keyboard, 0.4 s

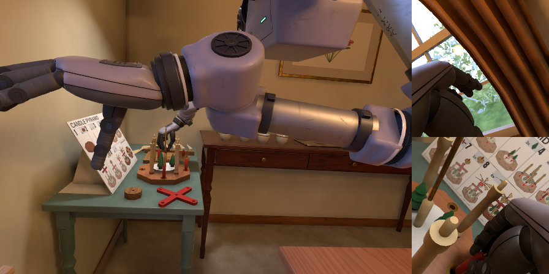R -183 304 1113, -4 100 -2, -92 -4 -39, 6, tips 15 34 124, 21 54 125, 5 56 125, -12 43 56, -28 40 51. L -175 64 260, -61 79 -1, 76 58 29, 96, tips 15 12 123, 26 -105 124, 5 -106 125, -16 -106 122, -40 -102 103. Base. Camera 406, 2 20 98, 100 -7 0

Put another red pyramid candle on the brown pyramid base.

R> f1 s1 x6 index 1 0 1
